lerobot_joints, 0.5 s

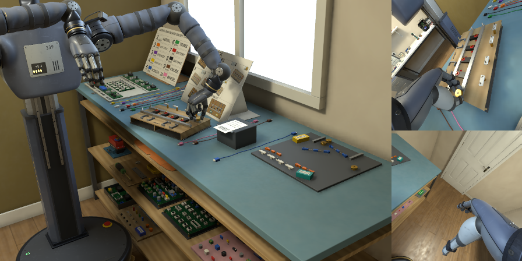R joints 113 8 -86 108 78 -96 99, 435 73 1168, 0 0 -100, 100 0 0, 96, tips 15 -12 123, 21 106 124, 4 106 125, -13 107 122, -28 104 102. L joints -33 104 -19 81 -36 73 29, 266 550 863, 0 0 -100, 46 89 0, 13, tips 16 -33 124, 23 -60 125, 7 -61 124, -10 -41 57, -21 -41 52. Torso joints 727. Base. Camera 1737 -334 1544, -79 47 -40, 53 85 -5
{"right_j1.pos": 113.1, "right_j2.pos": 7.8, "right_j3.pos": -85.9, "right_j4.pos": 108.4, "right_j5.pos": 77.6, "right_j6.pos": -96.3, "right_j7.pos": 99.4, "right_grip.pos": 100, "right_thumb_x.pos": 14.9, "right_thumb_y.pos": -12.1, "right_thumb_z.pos": 123.1, "right_index_x.pos": 21.1, "right_index_y.pos": 105.7, "right_index_z.pos": 124.2, "right_middle_x.pos": 3.9, "right_middle_y.pos": 106.3, "right_middle_z.pos": 125.3, "right_ring_x.pos": -12.6, "right_ring_y.pos": 106.7, "right_ring_z.pos": 121.6, "right_little_x.pos": -28.2, "right_little_y.pos": 104.4, "right_little_z.pos": 102.2, "left_j1.pos": -33.0, "left_j2.pos": 104.4, "left_j3.pos": -18.6, "left_j4.pos": 81.5, "left_j5.pos": -36.1, "left_j6.pos": 72.8, "left_j7.pos": 29.1, "left_grip.pos": 14, "left_thumb_x.pos": 15.7, "left_thumb_y.pos": -32.6, "left_thumb_z.pos": 124.3, "left_index_x.pos": 23.5, "left_index_y.pos": -60.0, "left_index_z.pos": 125.0, "left_middle_x.pos": 6.5, "left_middle_y.pos": -61.4, "left_middle_z.pos": 124.5, "left_ring_x.pos": -9.6, "left_ring_y.pos": -41.1, "left_ring_z.pos": 56.9, "left_little_x.pos": -21.5, "left_little_y.pos": -40.7, "left_little_z.pos": 51.9, "t1.pos": 727.1, "forward.pos": 0.0, "left.pos": 0.0, "turn_left.pos": 0.0}

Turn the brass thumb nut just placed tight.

{"right_j1.pos": 113.3, "right_j2.pos": 7.9, "right_j3.pos": -85.8, "right_j4.pos": 108.4, "right_j5.pos": 77.7, "right_j6.pos": -96.4, "right_j7.pos": 99.4, "right_grip.pos": 100, "right_thumb_x.pos": 14.9, "right_thumb_y.pos": -12.0, "right_thumb_z.pos": 123.1, "right_index_x.pos": 21.1, "right_index_y.pos": 105.6, "right_index_z.pos": 124.3, "right_middle_x.pos": 3.9, "right_middle_y.pos": 106.3, "right_middle_z.pos": 125.3, "right_ring_x.pos": -12.6, "right_ring_y.pos": 106.7, "right_ring_z.pos": 121.6, "right_little_x.pos": -28.2, "right_little_y.pos": 104.3, "right_little_z.pos": 102.2, "left_j1.pos": -45.7, "left_j2.pos": 114.2, "left_j3.pos": -6.7, "left_j4.pos": 95.1, "left_j5.pos": -65.9, "left_j6.pos": 72.9, "left_j7.pos": 2.5, "left_grip.pos": 0, "left_thumb_x.pos": 17.4, "left_thumb_y.pos": -51.8, "left_thumb_z.pos": 117.6, "left_index_x.pos": 22.0, "left_index_y.pos": -51.3, "left_index_z.pos": 122.0, "left_middle_x.pos": 6.1, "left_middle_y.pos": -53.8, "left_middle_z.pos": 121.3, "left_ring_x.pos": -10.6, "left_ring_y.pos": -42.5, "left_ring_z.pos": 55.6, "left_little_x.pos": -21.4, "left_little_y.pos": -41.5, "left_little_z.pos": 51.3, "t1.pos": 726.2, "forward.pos": -0.2, "left.pos": 0.0, "turn_left.pos": 0.0}
